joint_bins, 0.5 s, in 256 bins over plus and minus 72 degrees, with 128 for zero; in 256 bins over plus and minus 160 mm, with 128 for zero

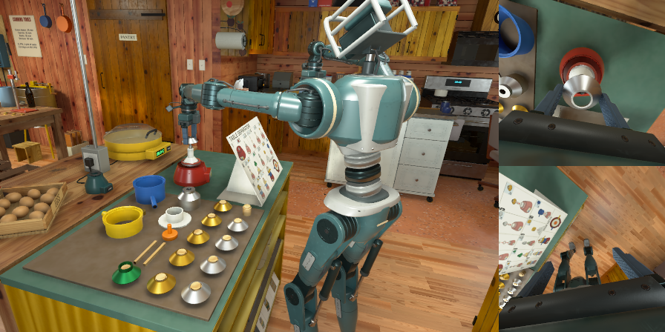R joints 120 37 -93 106 -63 98 -110, 396 -131 376, 0 0 -100, 0 -100 0, 110. L joints 95 40 -103 52 -81 85 50, 597 382 195, 0 0 -100, 64 -76 0, 68. Torso joints 482. Base. Camera -599 882 566, 77 -53 -36, -56 -83 3

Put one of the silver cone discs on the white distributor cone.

128 128 128 128 128 128 128 255 120 127 128 126 127 120 128 135 128 128 128 128
